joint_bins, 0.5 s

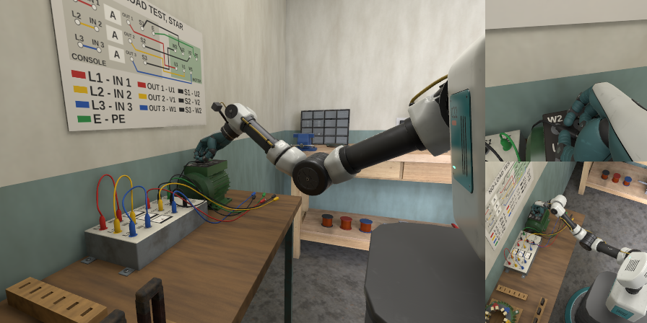R joints 61 13 73 26 -79 33, 734 -270 166, 23 54 -81, 93 -37 2, 1, tips 17 34 108, 19 54 106, 7 45 62, -10 43 56, -22 42 50. Torso joints 246. Base. Camera 176 367 306, 50 -85 -17, -86 -51 -2

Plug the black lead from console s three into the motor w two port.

143 121 107 102 109 86 0 128 128 128 128 128 128 128 128 128 128 128 128 128 128 128 128 128 128 128
